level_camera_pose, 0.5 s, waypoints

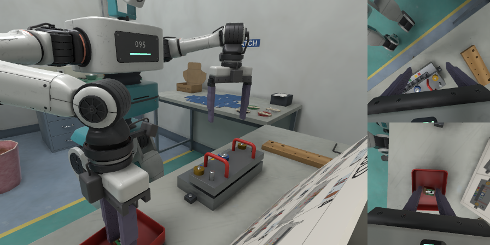R -109 321 267, 0 100 0, 73 0 -68, 45. L 150 196 643, 0 100 0, 96 0 29, 110. Base. Camera 344, 0 32 95, 100 -1 0
R473580317500600500573500432045 L538549411500600500596500529110 B500500500

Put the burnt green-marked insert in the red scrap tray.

R472568322500600500579500439085
